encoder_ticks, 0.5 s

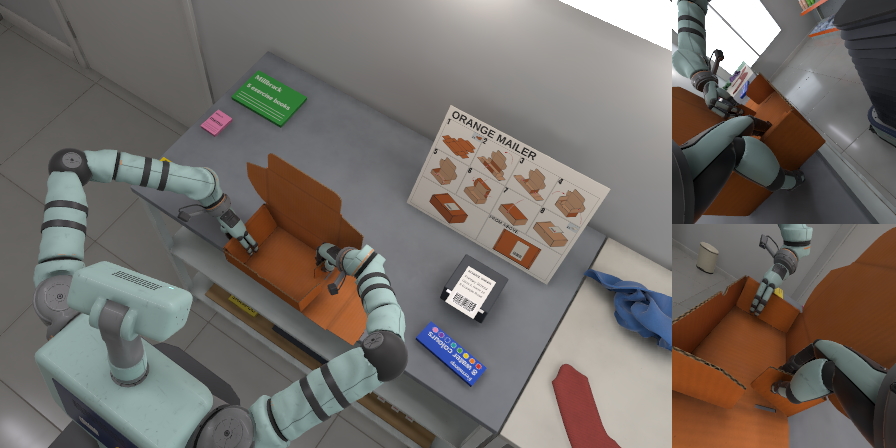R joints 115 57 -117 91 -28 35 114, 559 -94 869, -12 14 -98, 38 92 9, 0, tips 13 36 104, 18 45 106, 3 45 105. L joints 101 68 -99 102 146 -46 -49, 498 130 846, -1 -4 -100, 2 100 -4, 52, tips 13 -18 105, 17 -82 105, 4 -84 106. Torso joints 164. Base. Camera 16 -489 2300, 40 27 -87, 57 -82 1
3355,2700,716,3079,1735,2444,3344,0,13,36,104,18,45,106,3,45,105,3193,2816,924,3213,3705,1520,1493,52,13,-18,105,17,-82,105,4,-84,106,164,0,0,2048

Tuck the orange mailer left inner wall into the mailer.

3384,2708,703,3110,1634,2456,3217,0,19,64,87,16,24,94,4,32,97,3193,2822,925,3215,3707,1516,1493,47,12,-23,105,17,-80,105,4,-85,106,164,0,0,2048
